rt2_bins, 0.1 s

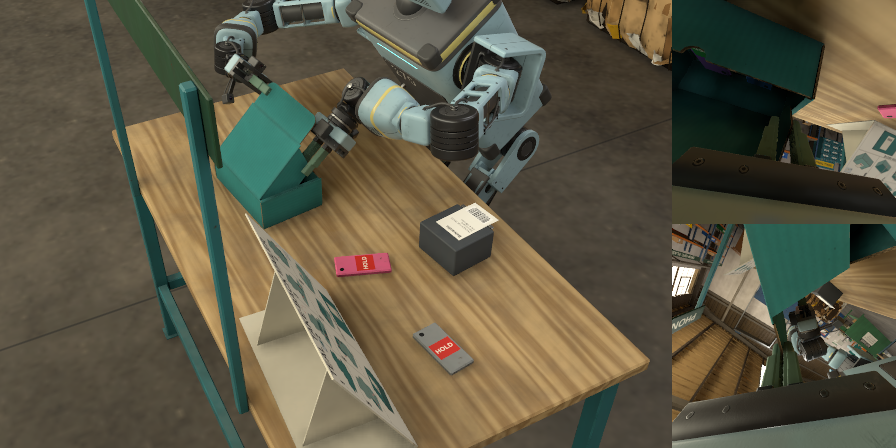R 510 -73 212, -1 100 1, -66 0 -75, 2. L 536 127 116, 79 1 -61, -7 99 -8, 16. Base. Camera 1251 1407 1172, -40 -65 -64, -84 55 -3

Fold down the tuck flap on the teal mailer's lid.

0 128 128 128 128 128 128 255 121 128 133 128 128 128 218 128 128 128
